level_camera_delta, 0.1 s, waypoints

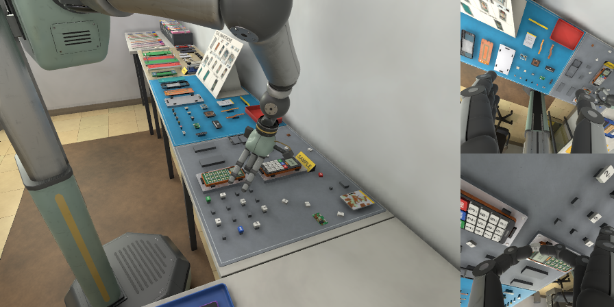R 72 507 663, -18 98 10, -52 -2 -85, 10, tips 0 -17 129, 23 99 133, 0 11 131, -23 95 135. L -58 127 1158, 0 100 0, 65 0 -76, 126, tips 0 76 145, 23 -74 147, 0 -74 147, -23 -74 147. Base. Camera 557, 0 56 83, 100 0 0

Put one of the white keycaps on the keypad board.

R429502489499429500497t500501499i500501499m500499499 L500500499500500500500 B500500500
